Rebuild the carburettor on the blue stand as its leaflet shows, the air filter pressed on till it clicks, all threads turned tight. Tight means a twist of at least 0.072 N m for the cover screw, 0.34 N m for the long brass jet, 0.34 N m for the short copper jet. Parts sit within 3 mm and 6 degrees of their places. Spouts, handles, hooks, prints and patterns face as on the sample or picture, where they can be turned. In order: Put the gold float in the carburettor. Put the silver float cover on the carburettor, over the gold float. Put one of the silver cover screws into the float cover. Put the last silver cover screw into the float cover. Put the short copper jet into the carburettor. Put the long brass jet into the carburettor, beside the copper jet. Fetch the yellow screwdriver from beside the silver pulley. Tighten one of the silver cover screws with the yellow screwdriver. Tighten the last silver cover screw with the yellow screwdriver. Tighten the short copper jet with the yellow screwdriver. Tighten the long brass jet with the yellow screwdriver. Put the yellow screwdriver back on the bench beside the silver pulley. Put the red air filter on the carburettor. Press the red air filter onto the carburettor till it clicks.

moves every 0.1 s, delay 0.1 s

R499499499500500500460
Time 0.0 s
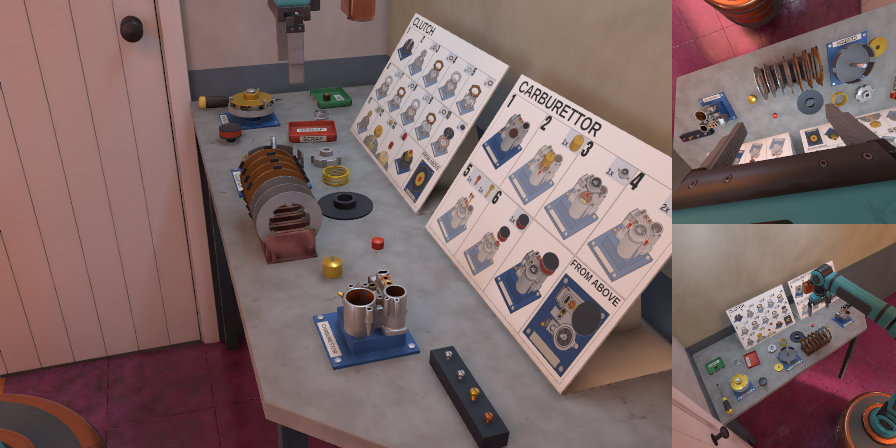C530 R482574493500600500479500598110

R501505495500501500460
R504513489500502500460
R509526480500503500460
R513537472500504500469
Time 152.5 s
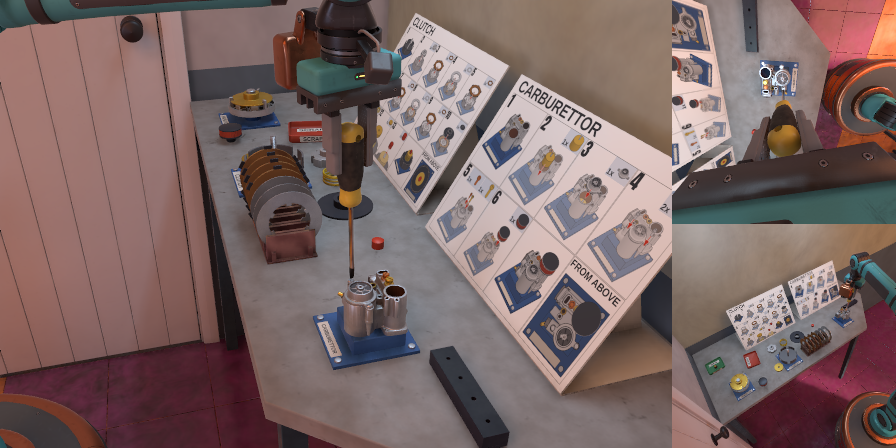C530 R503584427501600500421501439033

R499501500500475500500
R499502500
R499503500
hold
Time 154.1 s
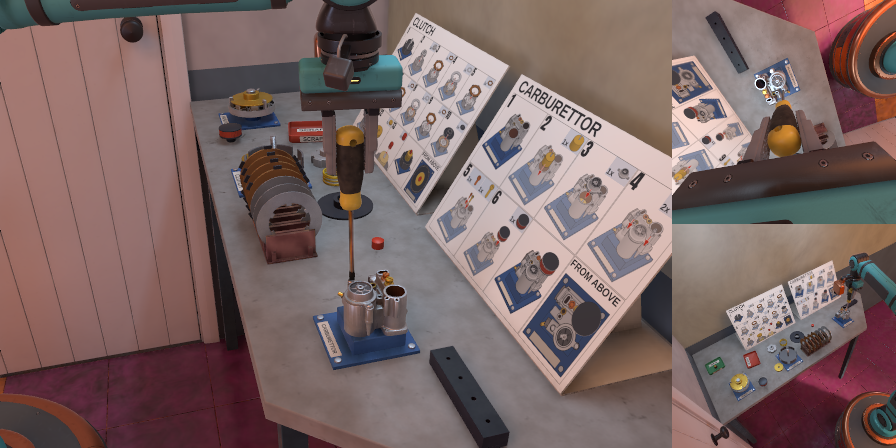C530 R503585427501600500400501502033

R500501501501571500500
R500501501501570500500
R500500501501570500500
R501500501501570500500
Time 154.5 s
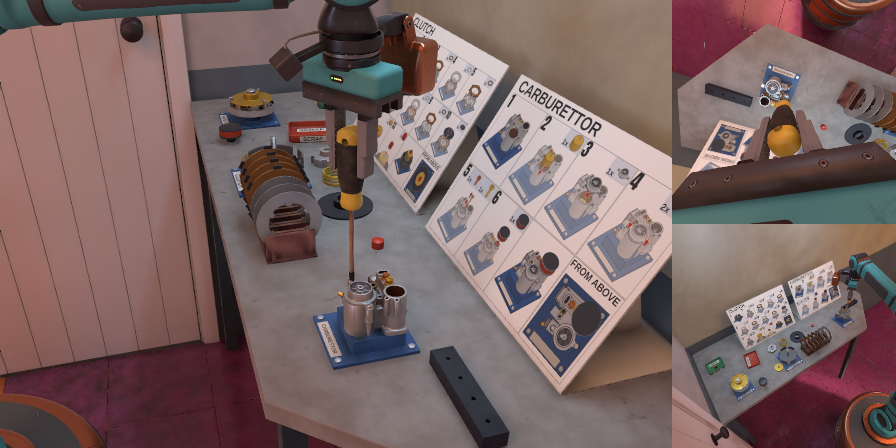C530 R503585427501600500433501574033

R501500501501571500500
R500500500501571500500
R500500500501571499500
R500499500501566499500
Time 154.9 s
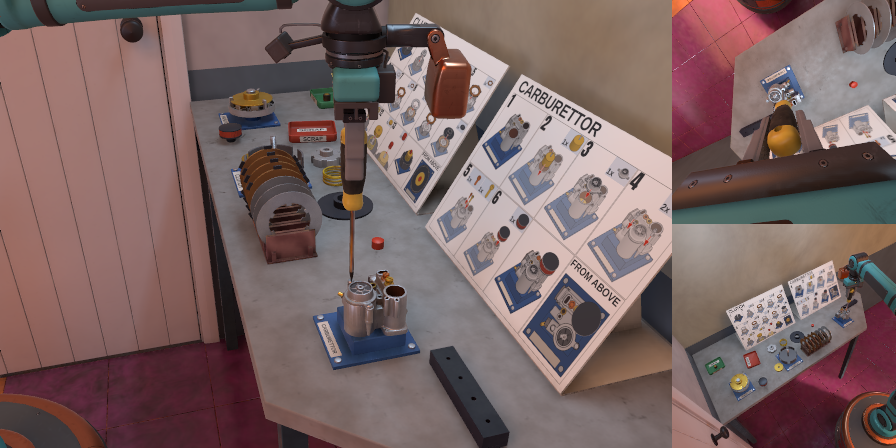C530 R504585427500600500498500600033

R500496500500546500500
R500494501500520500500
R499493501500484500500
R498495501500457499500
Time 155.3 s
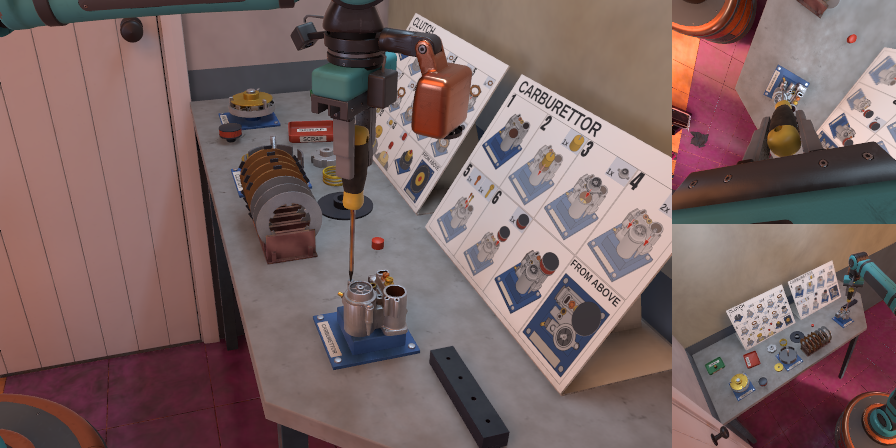C530 R504584427500600500553500585033

R497497502500439499500
R497499502500433500500
R497498502500431500500
R497499501500431500500
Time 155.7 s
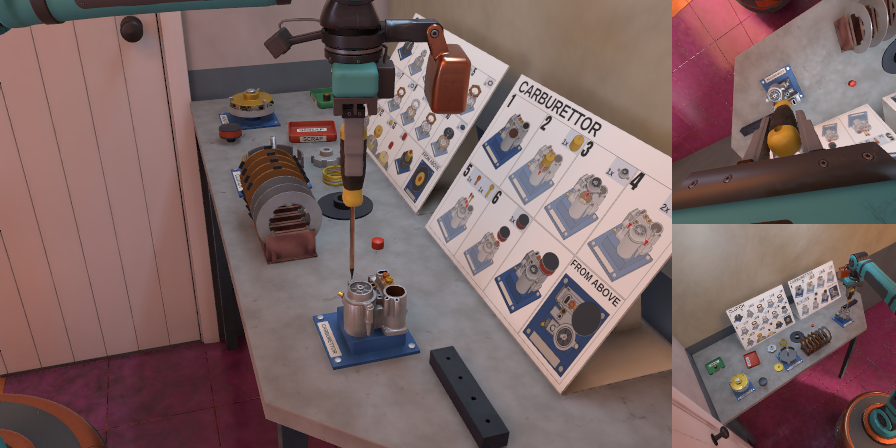C530 R504583427501600500489500599033

R497498500500431500500
R497499500500431500500
R497498499500431500500
R498499499500431500500
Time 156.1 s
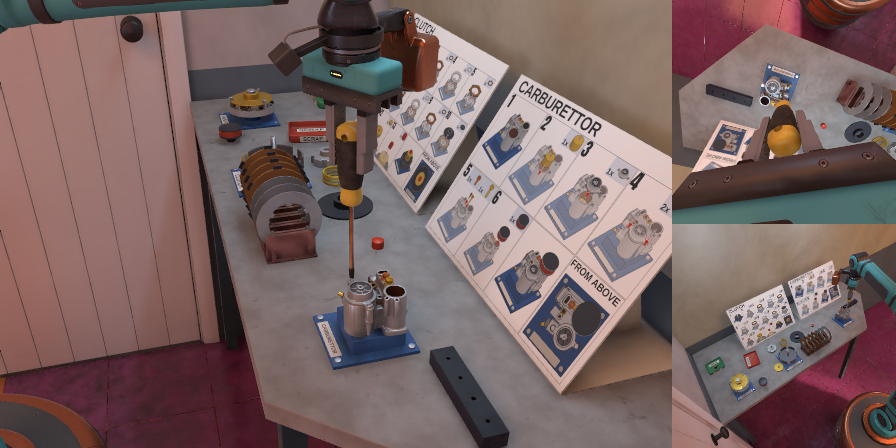C530 R503583427501600500421501561033

R498499499500431500500
R498499499499431500500
R498499499499431500500
R498499499499431500500
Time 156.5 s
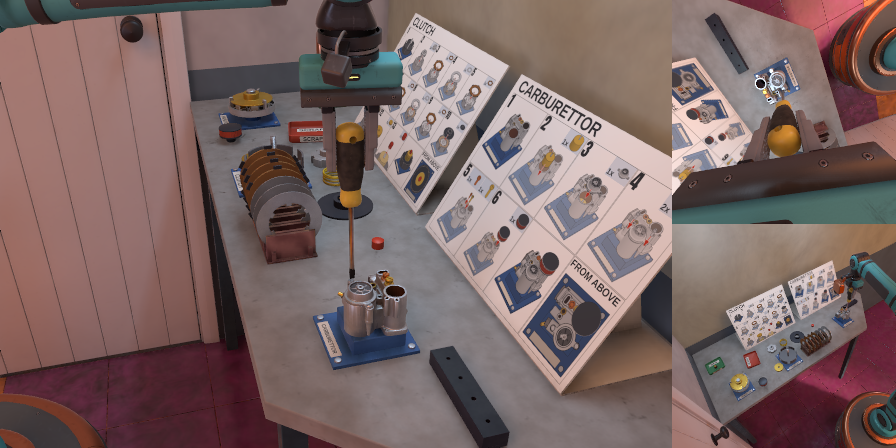C530 R503584427501600500401501485033

R499499499499431500500
R499499499499435500500
R499499499500454500500
R499500500500475500500
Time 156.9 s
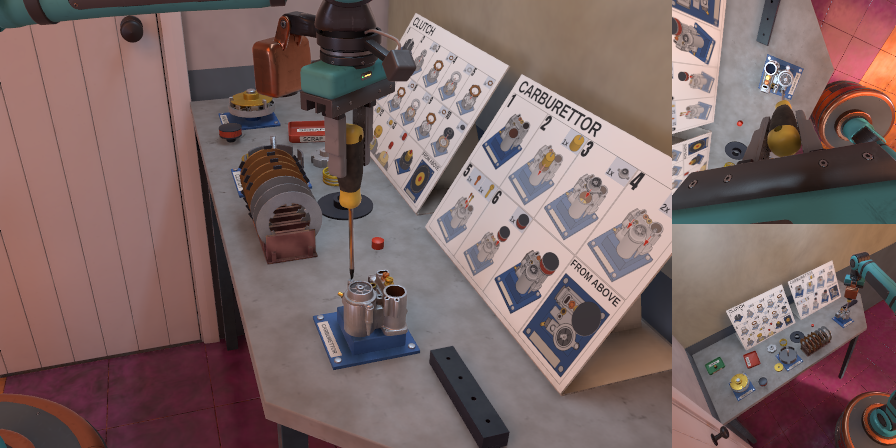C530 R503584426501600500434501425033

R499502500
R499504501
hold
hold
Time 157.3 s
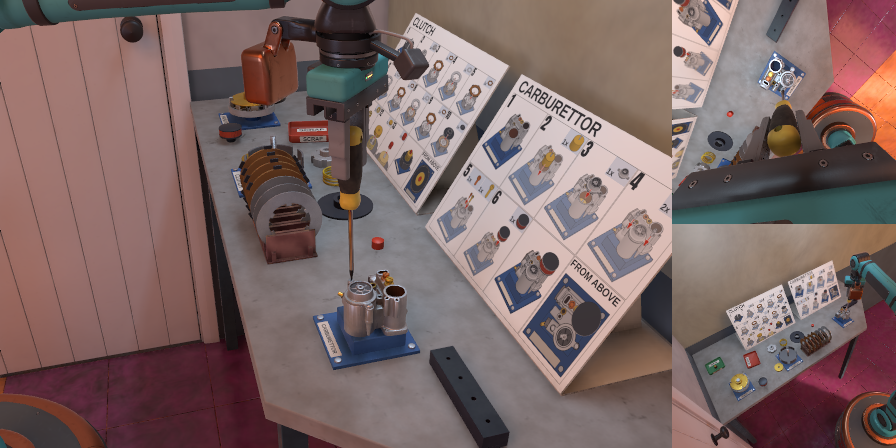C530 R503584426501600500452501412033

hold
R499499500
R499496500
hold
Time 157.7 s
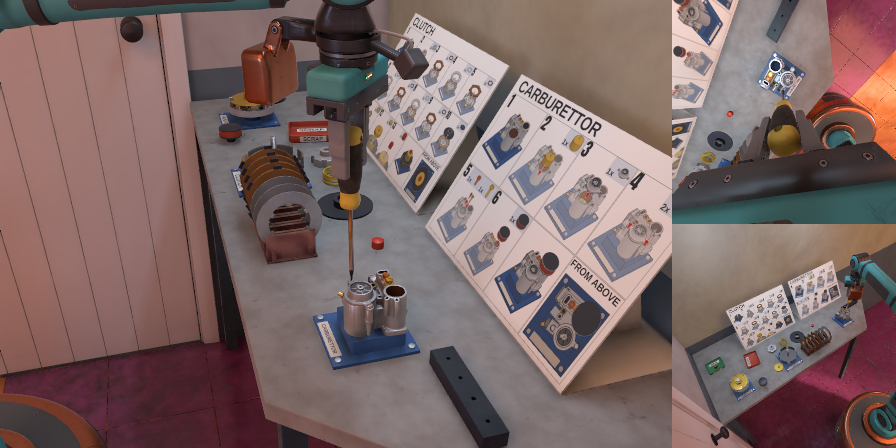C530 R503584426501600500452501412033

hold
R498501500
R498504500
hold
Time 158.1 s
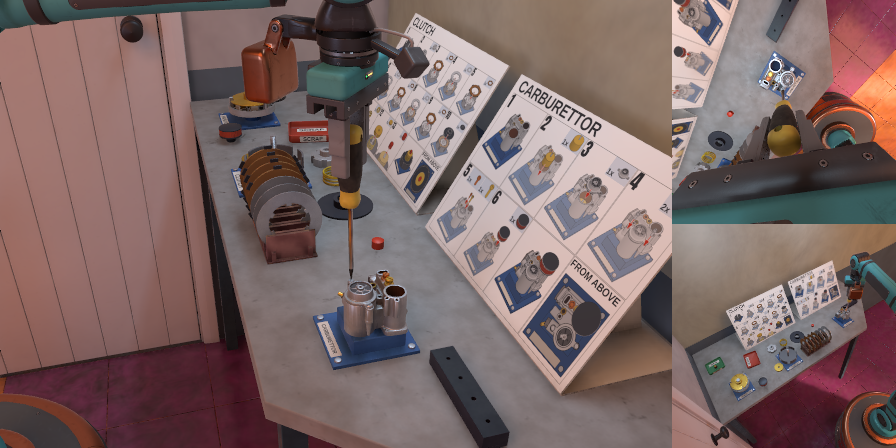C530 R503584426501600500452501412033

hold
hold
R500501501500500501500
hold
hold
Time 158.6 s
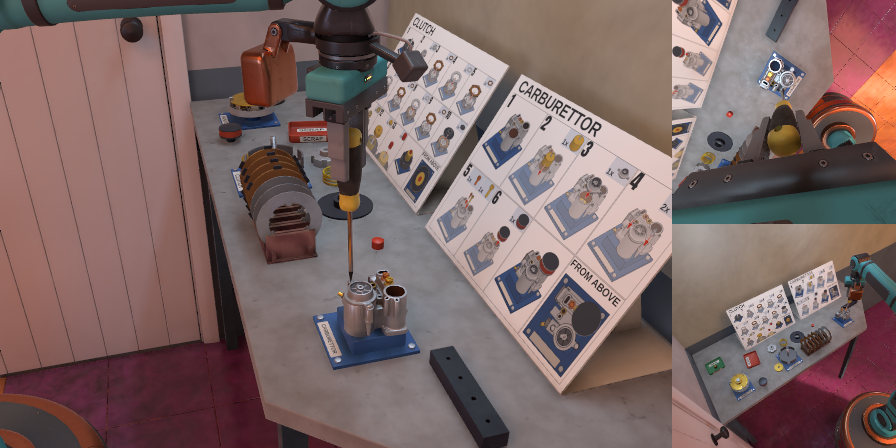C530 R502585426501600500452501412033

R499501501500522500500
R498501501500545500500
R498501502500564500500
R499501502501569500500
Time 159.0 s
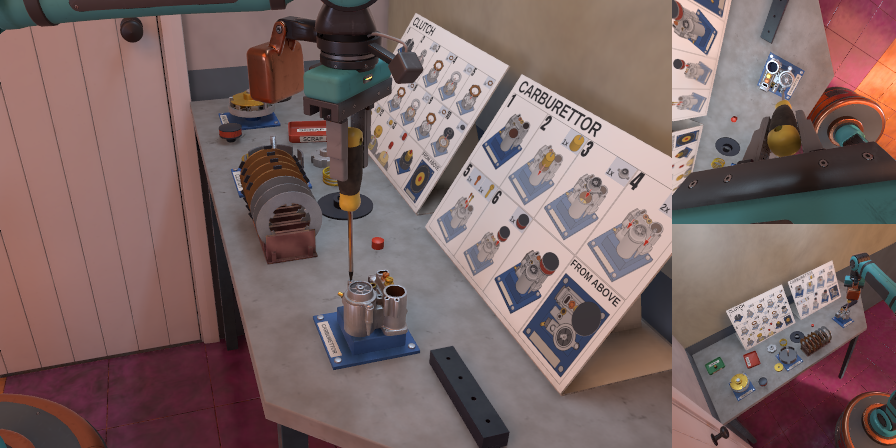C530 R503585426501600500436500423033

R499501502501570500500
R500501501501570500500
R500501501501570500500
R500501501501570500500
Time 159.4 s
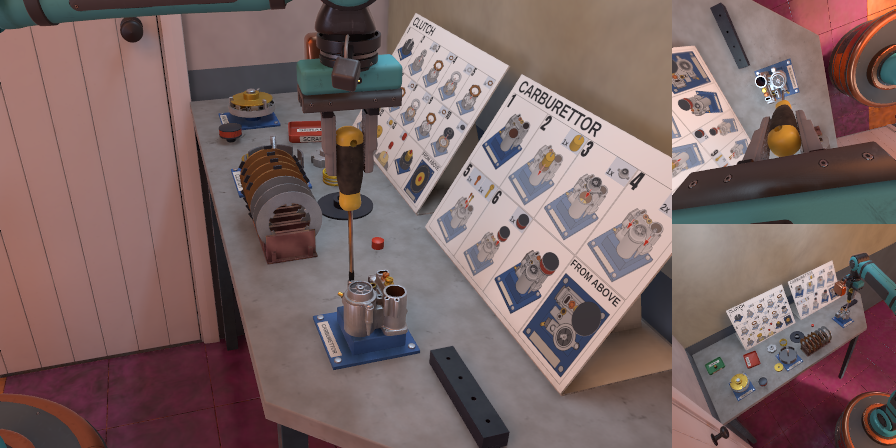C530 R503585427501600500400501493033

R500501501501570500500
R500501501500571500500
R500500501500571500500
R500500501500570500500
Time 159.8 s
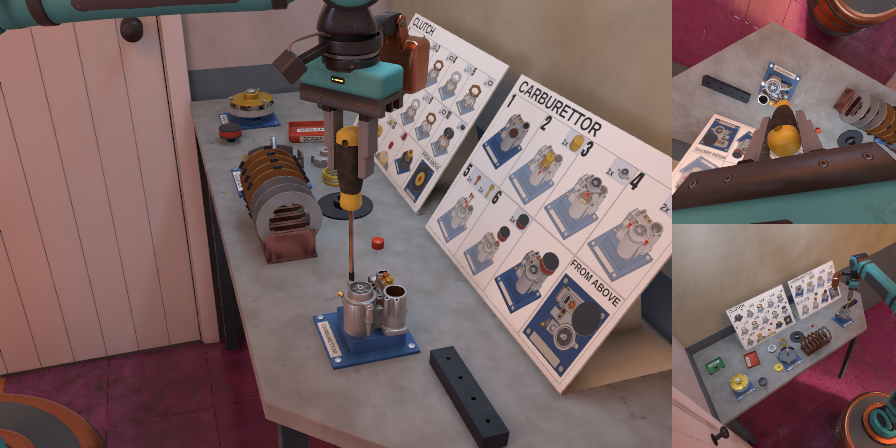C530 R503585427501600500426501567033

R500500500501570500500
R500500500501570500500
R500499500501571500500
R500499500500566500500
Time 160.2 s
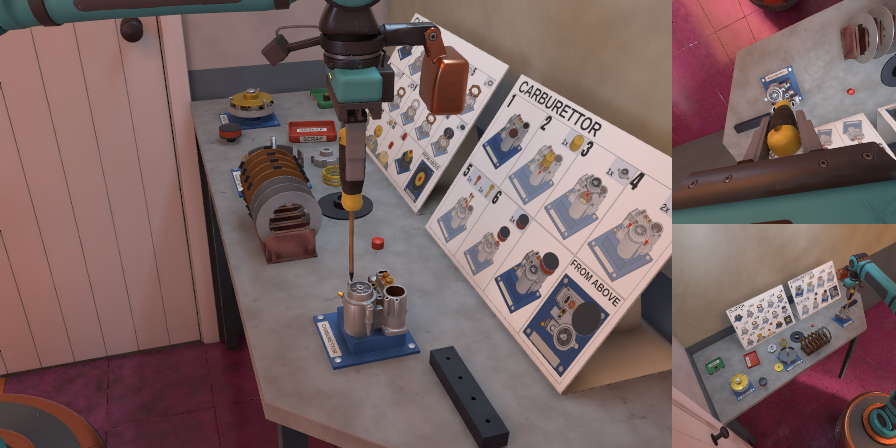C530 R503585427501600500498500600033

R499496500500546500500
R499494500500519500500
R498493501500483500500
R498495501500456500500
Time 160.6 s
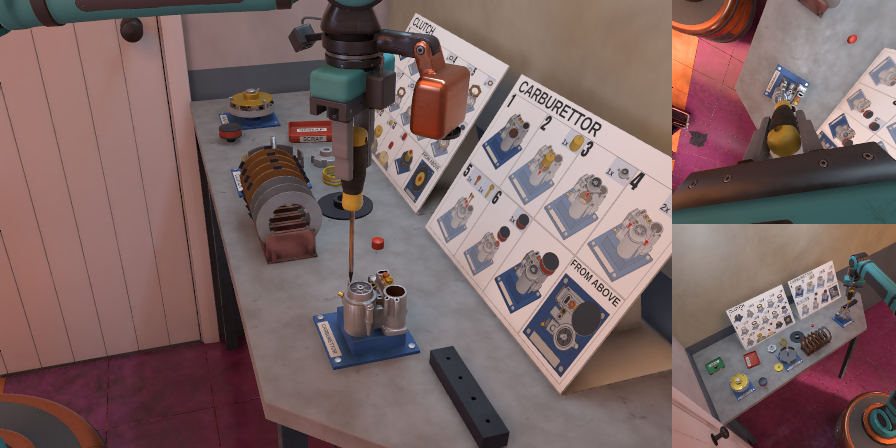C530 R504584427500600500554500584033

R498497502500439500500
R498498502500433500500
R498499501500432500500
R497499501500431500500
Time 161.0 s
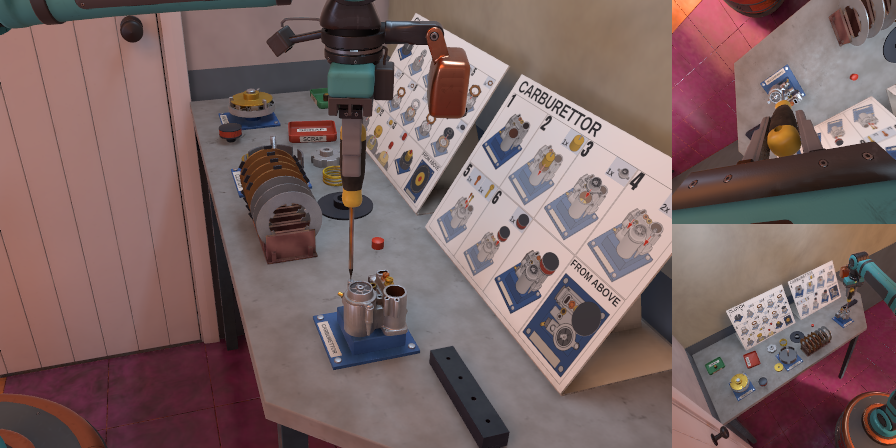C530 R504584427500600500499500600033

R497499500500431500500
R497498500500431500500
R498498500500431500500
R498499500500431500500
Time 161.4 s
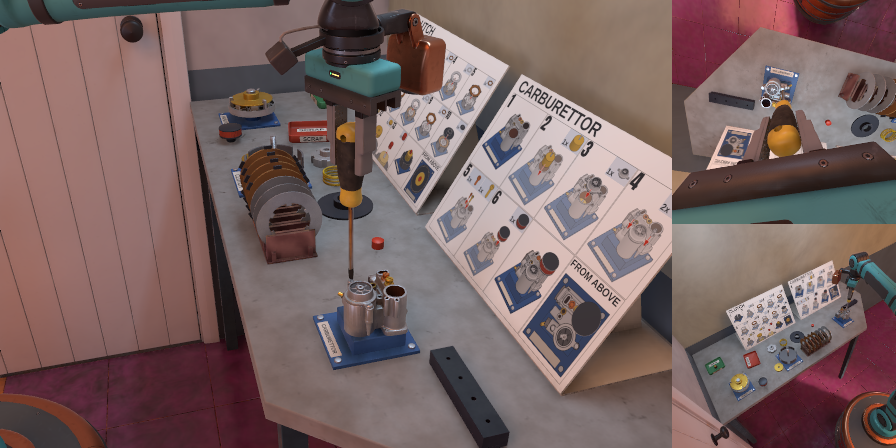C530 R503584427500600500427500568033

R498499500500431500500
R498499499500431500500
R498499499500431500500
R498499499499431500500
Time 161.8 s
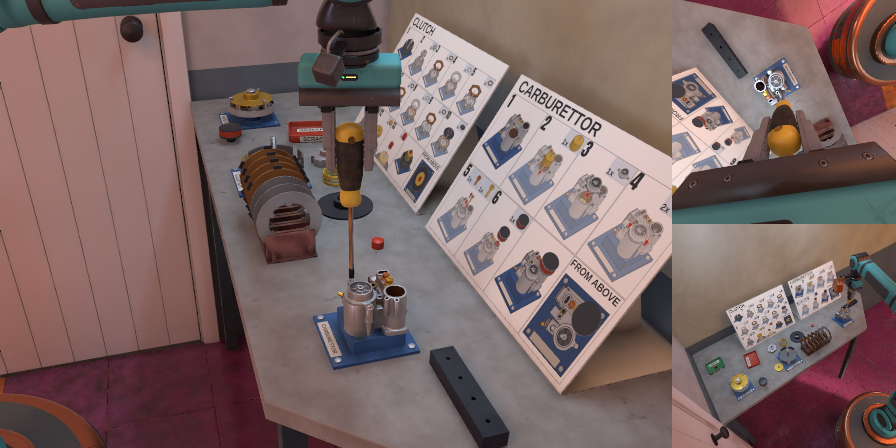C530 R503584427501600500400501495033

R499499499499431500500
R499499499499435500500
R499499499500454500500
R499501500500475500500
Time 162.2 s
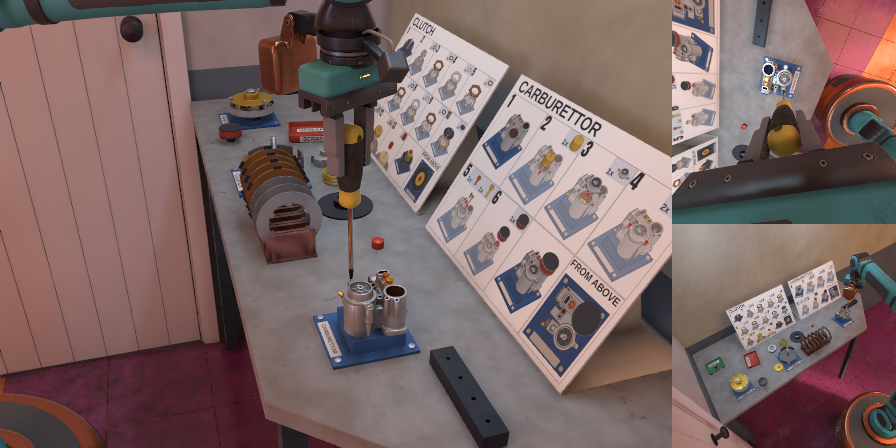C530 R503584427501600500434501425033

R499502500
R499503500
R499502500
hold
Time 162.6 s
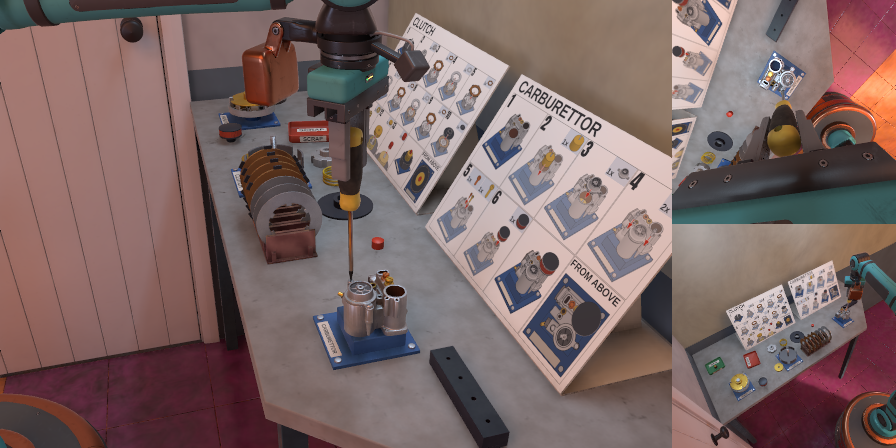C530 R503585426501600500452501412033

hold
R499501501500523500500
R499501502500545500500
R499501502500564500500
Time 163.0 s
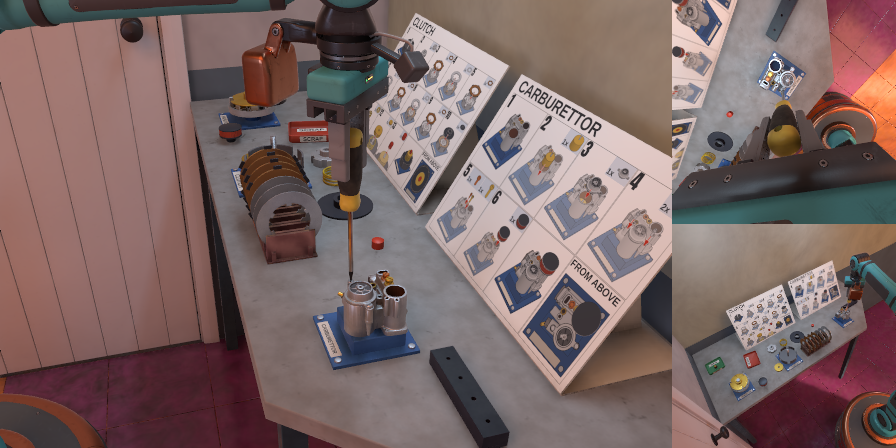C530 R503585426501600500449501414033

R499501502500569500500
R499501501501570500500
R499501501501570500500
R500501501501570500500
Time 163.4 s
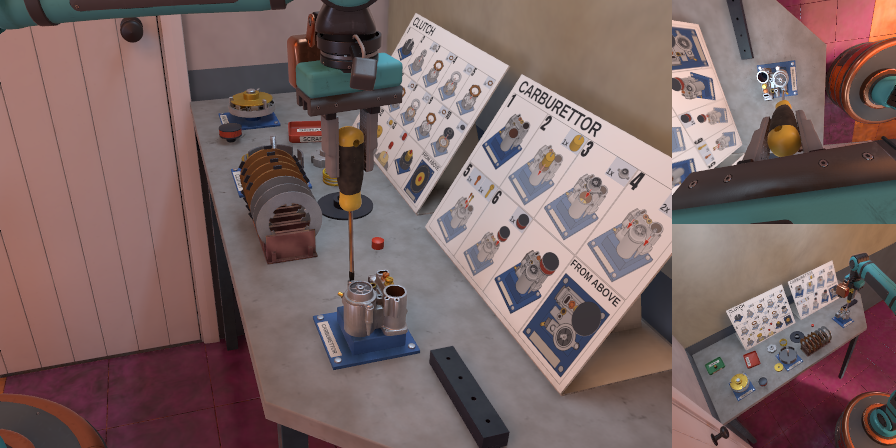C530 R503585427501600500404501473033

R500501501501571501500
R500501501501571501500
R500501501501571500500
R500500501500570500500
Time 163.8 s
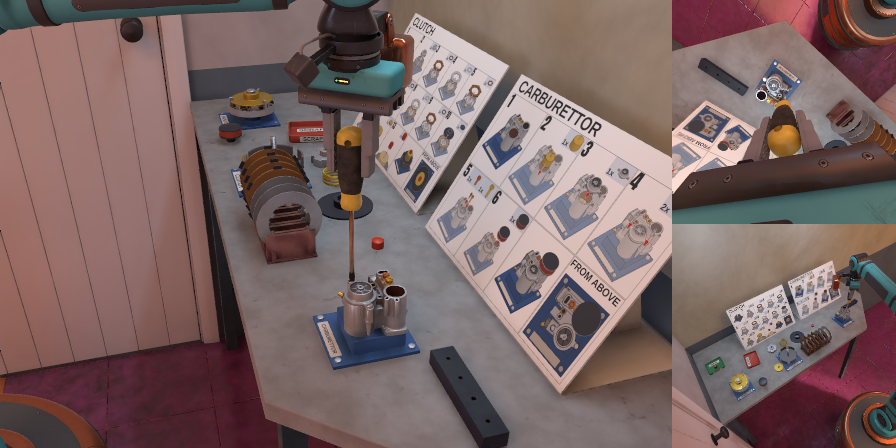C530 R503585427501600500414501551033

R500500501500570500500
R500500501501570500500
R500500500501571500500
R500500500501571500500
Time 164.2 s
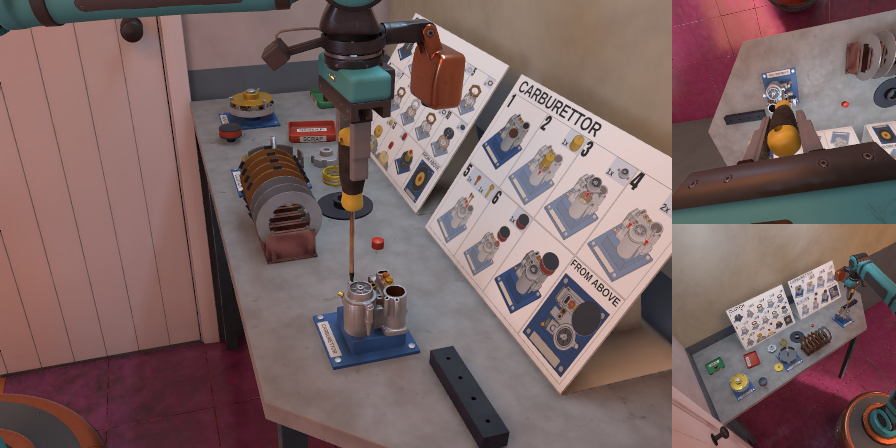C530 R504585427500600500468501595033

R500499500501567500500
R499496500500546500500
R499494501500520500500
R499493501500484500500
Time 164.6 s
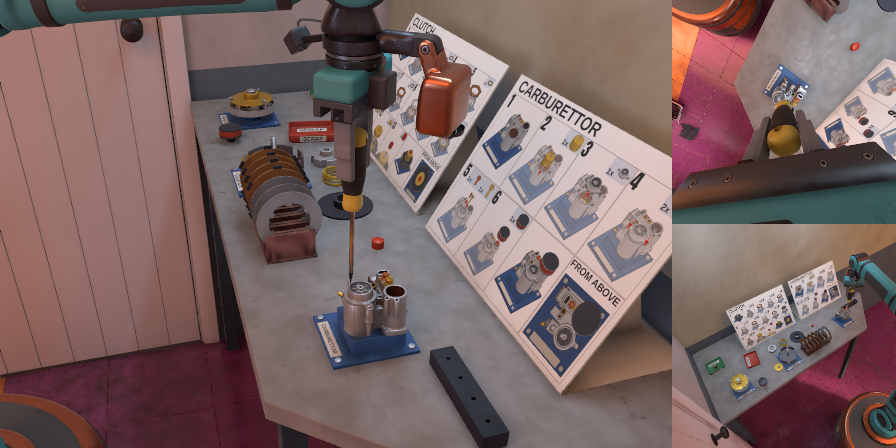C530 R504585427500600500545500589033

R498495502500456500500
R498497502500438500500
R498498502500433499500
R498499501500432499500
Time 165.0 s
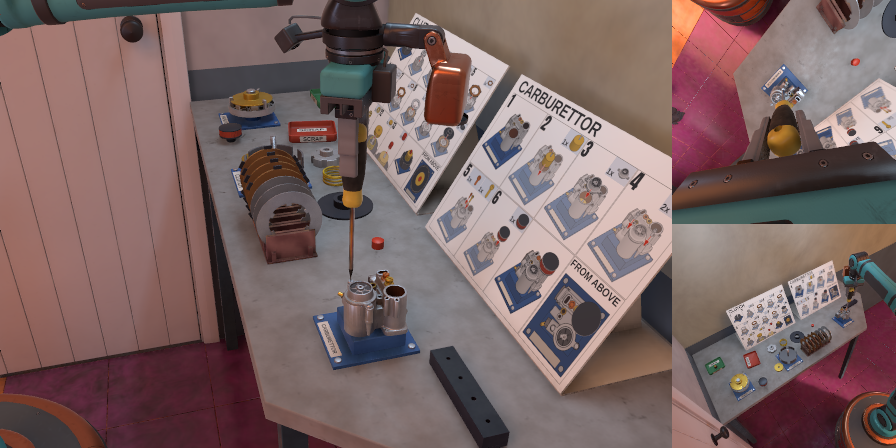C530 R504584427500600500518500598033

R497499500500432500500
R497499500500431500500
R497499500500431500500
R497499500500431500500
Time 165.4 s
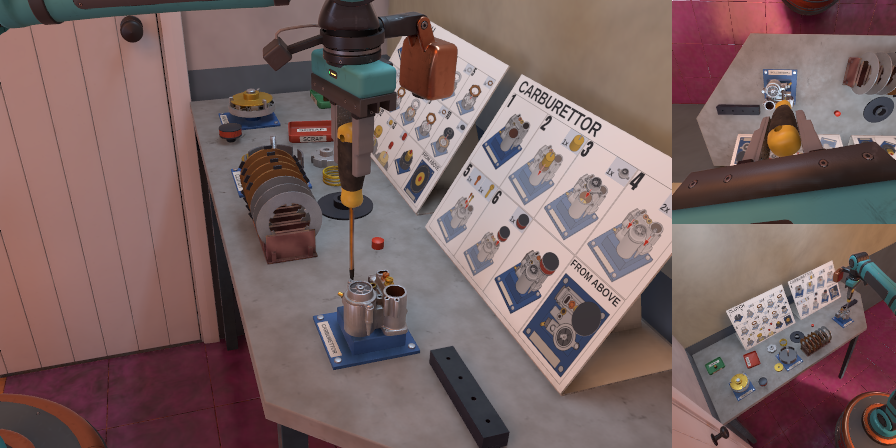C530 R503584427501600500443501582033

R497498500500431500500
R498498499499431500500
R498499499499431500500
R498499499499431500500
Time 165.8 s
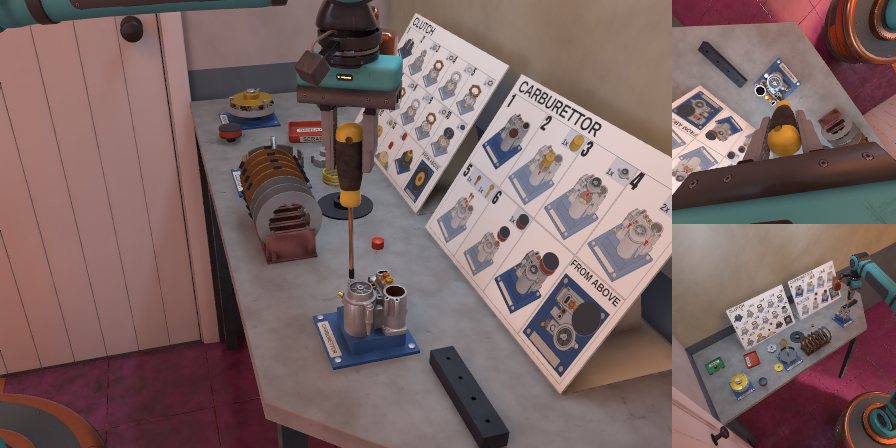C530 R503584427501600500401501515033

R498499499500431500500
R499498499500431500500
R499499499499435500500
R499500499499453500500
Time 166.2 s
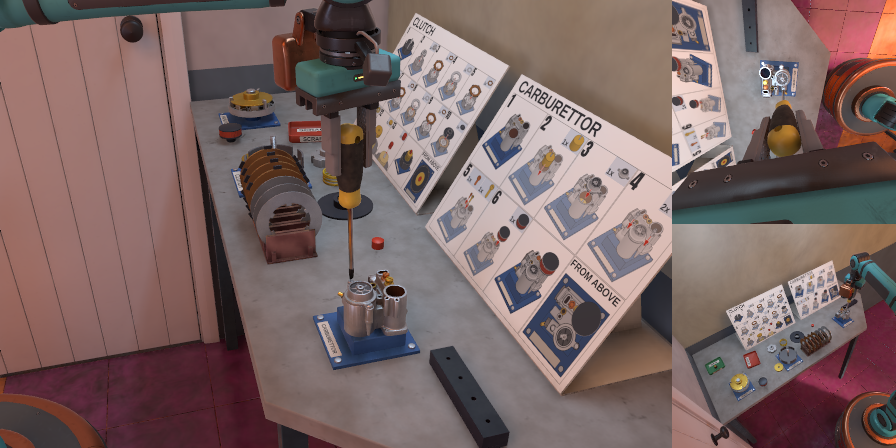C530 R502584427501600501421501439033

R499501500
R499502500
R499503501
hold
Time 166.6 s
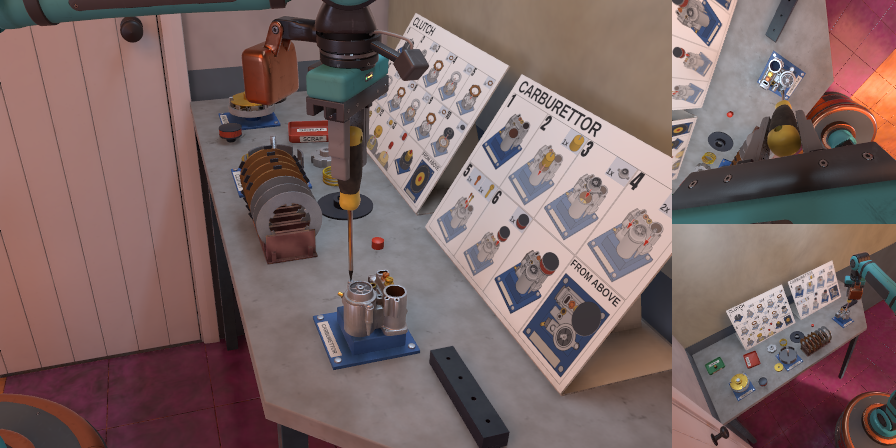C530 R503584426501600500451501413033

R499501501500500500500
hold
hold
R499501501500522500500
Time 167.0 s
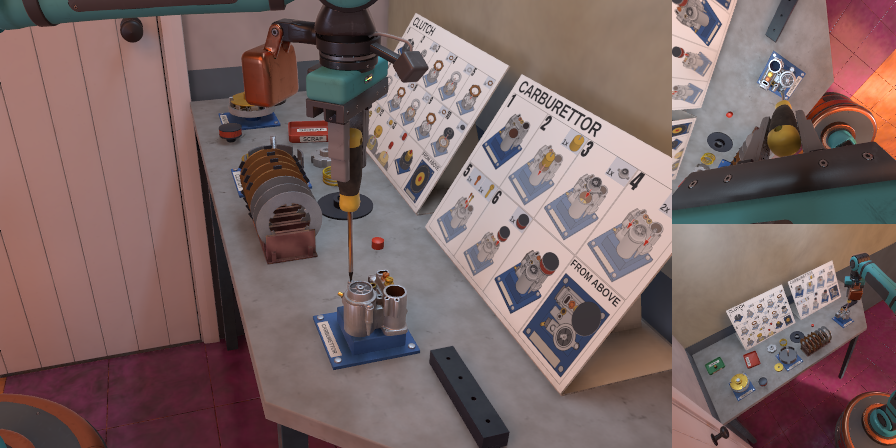C530 R503585426501600500452500412033

R499501501500545500500
R499501502500564500500
R499501501501569500500
R499501501501570500500
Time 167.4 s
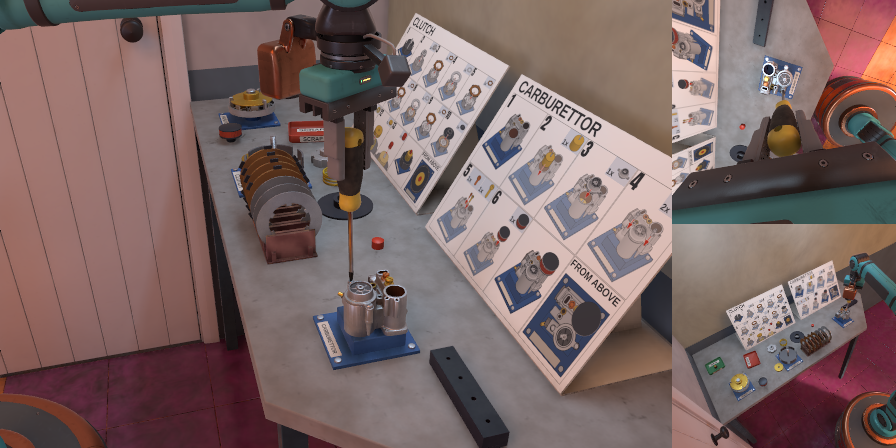C530 R503585427501600500422500437033

R499501501501570500500
R500501502501570500500
R500501502501571500500
R500501501501571500500
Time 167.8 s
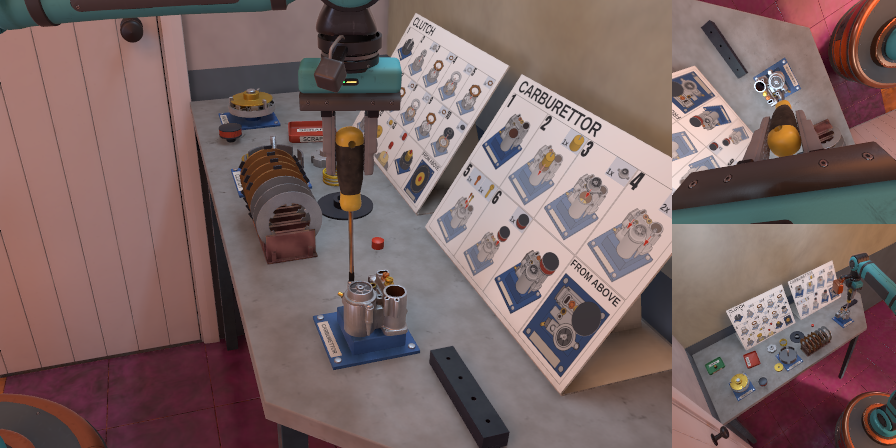C530 R503585427501600500401501513033

R500501501501571500500
R500500501501570500500
R500500501500570500500
R500500501500570500500
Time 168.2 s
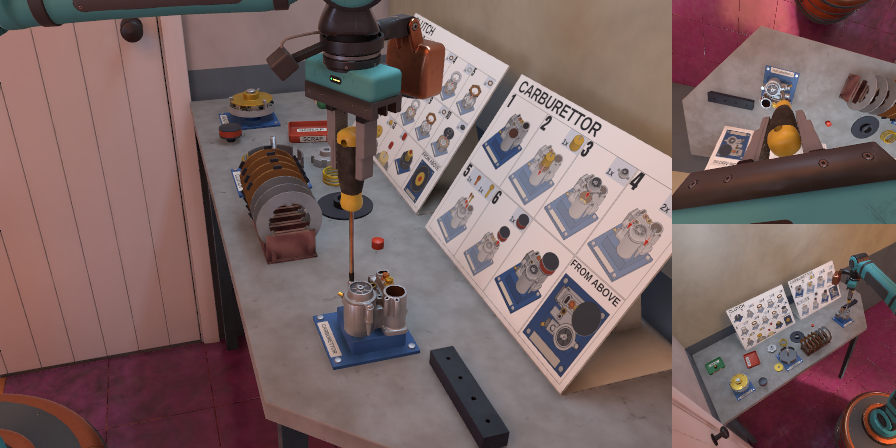C530 R503585427500600500441500581033

R500500500501570500500
R500500500501571500500
R500499499501567500500
R499496500500547500500
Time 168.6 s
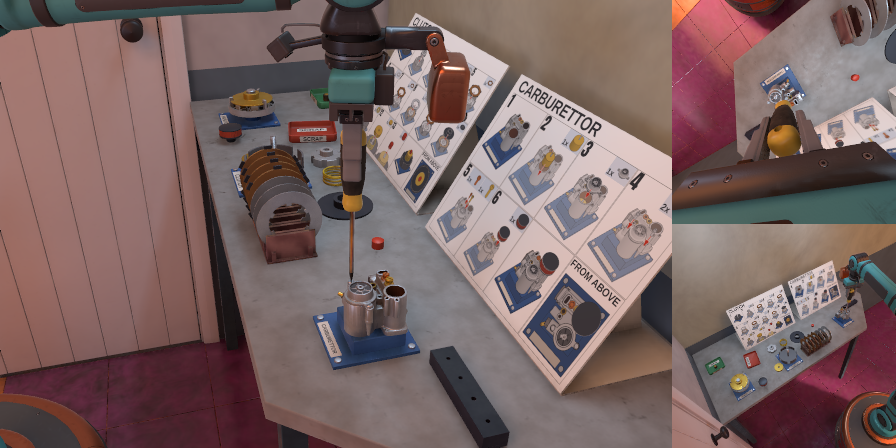C530 R504585427500600500518500598033

R499494501500520500500
R498493501500483499500
R498495502500456499500
R498497501500438500500
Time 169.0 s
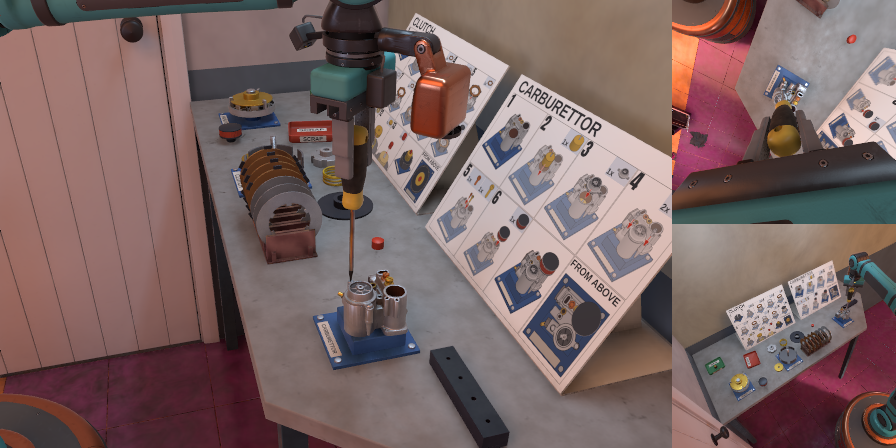C530 R504584427500600500550500586033

R498498502500433500500
R498499501500432500500
R497499501500432500500
R497499500500431500500
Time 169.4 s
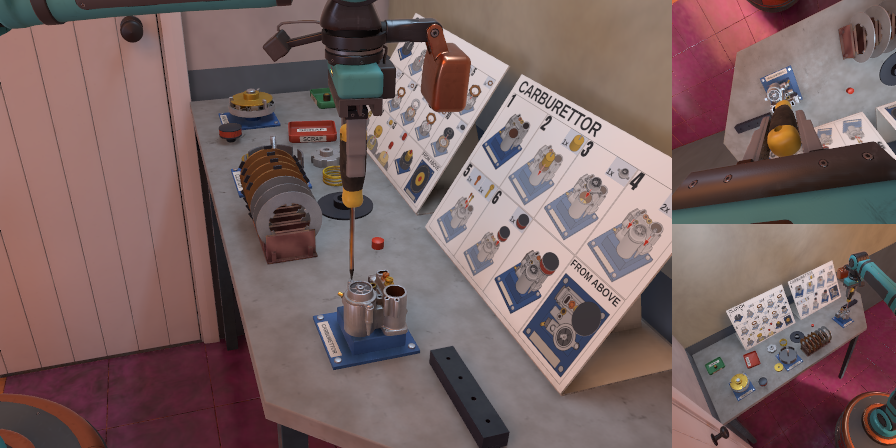C530 R504584427500600500479500598033

R497498500500431500500
R497498500500431500500
R497499500500431500500
R498499500500431500500
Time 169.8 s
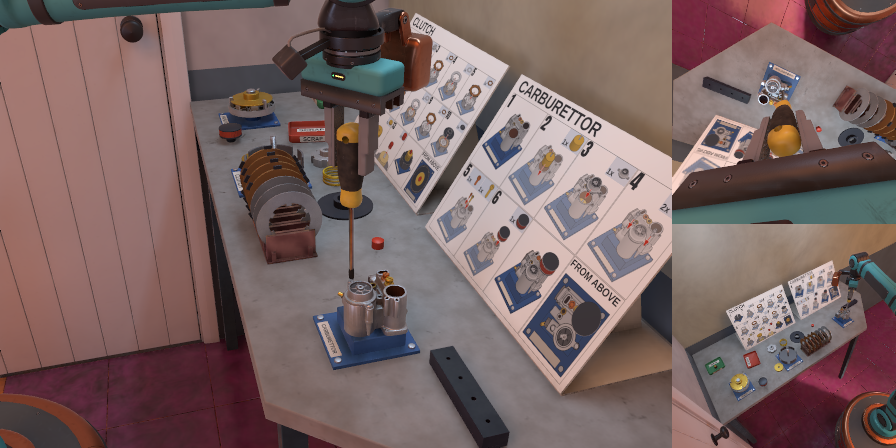C530 R503584427500600500415500553033

R498499499500431500500
R498499499500431500500
R498499499499431500500
R499499499499431500500
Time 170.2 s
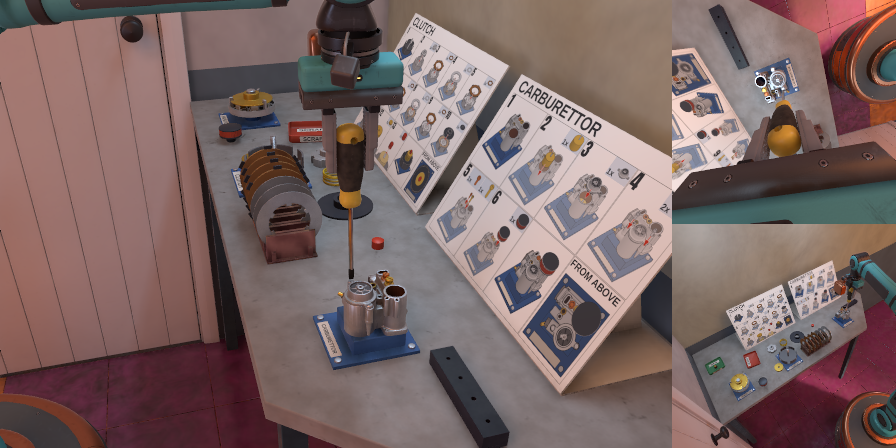C530 R503584427500600500401501485033

R499499499499435500500
R499499499500453500500
R499500499500475500500
R499502500
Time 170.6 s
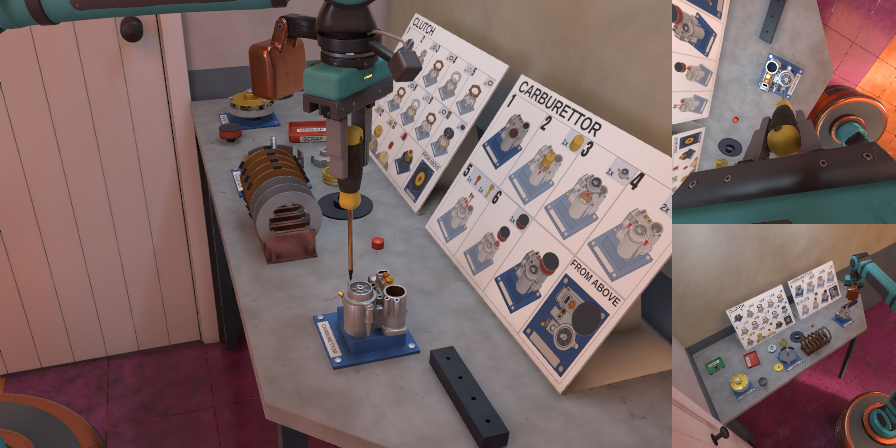C530 R503584426500600500446500416033

R499503500
R499503501
hold
hold
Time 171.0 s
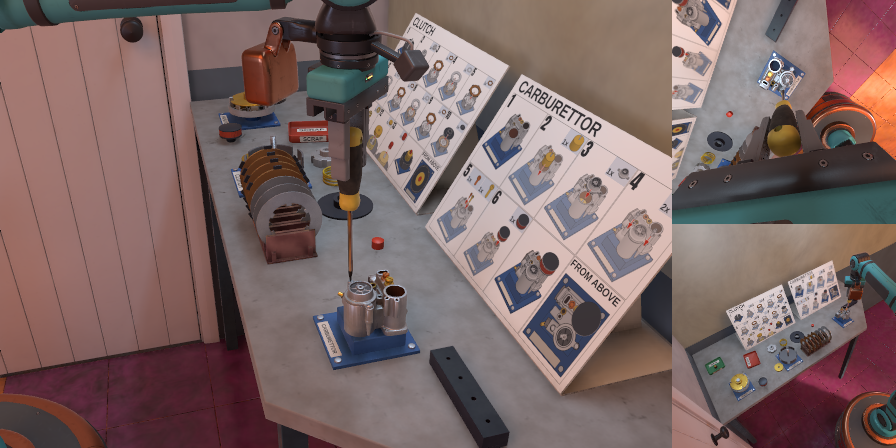C530 R502585426501600500452501412033

R499499500
R499496500500500500500
hold
R499497501
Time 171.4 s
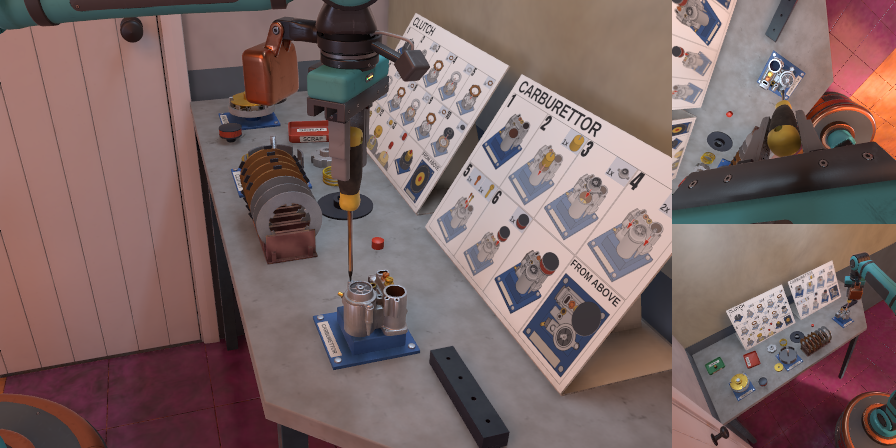C530 R503585426500600500452500412033

R499500501
R499504501
R499504500
hold
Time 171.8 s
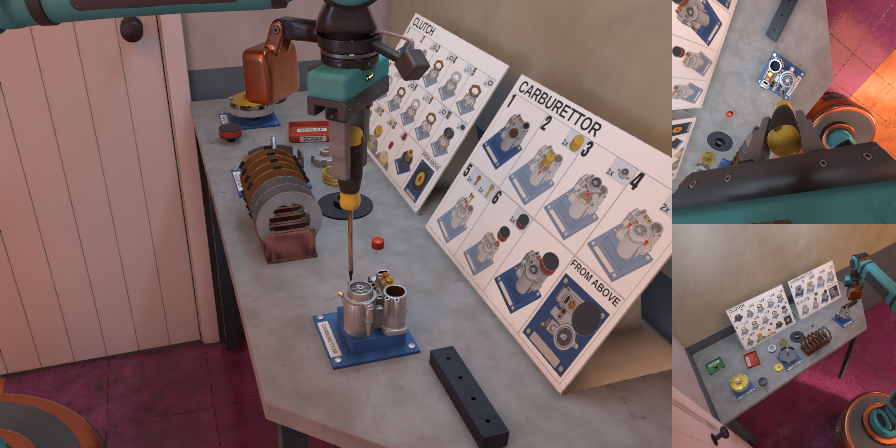C530 R503584426501600500452500412033

hold
hold
R499501501500522500500
R499501501500545500500
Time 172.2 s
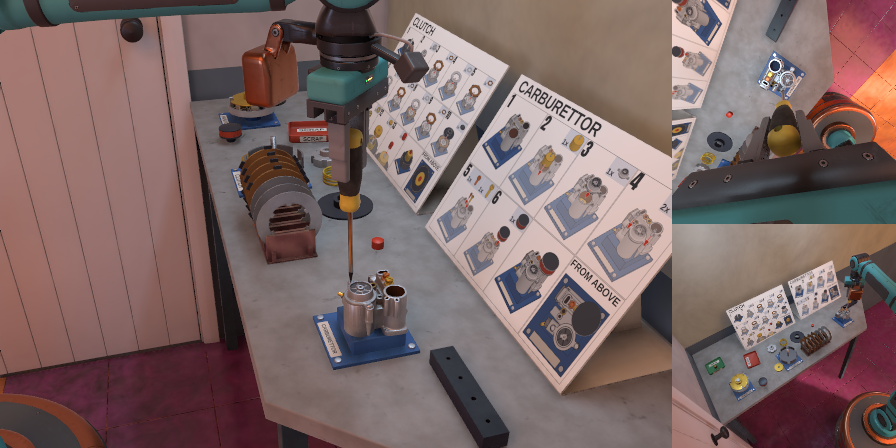C530 R503585426501600500452501412033

R499501502500564500500
R500501502501570500500
R500501502501571500500
R500501501501571500500
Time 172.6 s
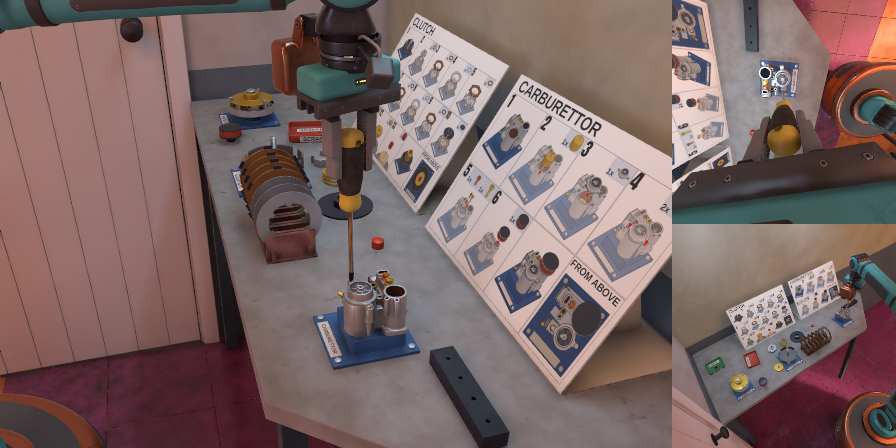C530 R503585427501600500411501454033

R500501501501571500500
R500501501501571500500
R500501501501571500500
R500501501500570500500
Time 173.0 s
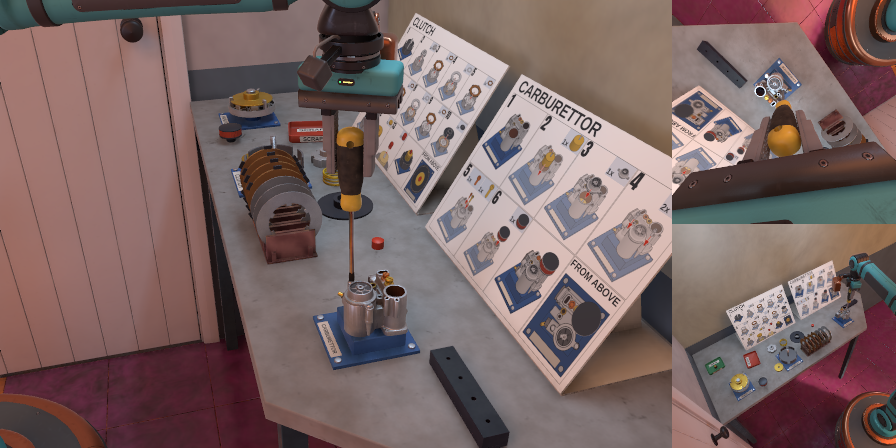C530 R503585427500600500406500534033

R500501501500570500500
R500502501500571500500
R500502500501571500500
R500502500501570500500
